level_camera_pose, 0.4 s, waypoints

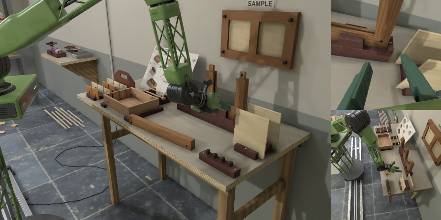R 227 464 1080, 72 51 47, 68 -42 -60, 53. Base. Camera 609, -1 39 92, 100 3 0
R557616520572551547568458440053 B500500500

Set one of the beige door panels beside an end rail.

R554612513566566536575446461028
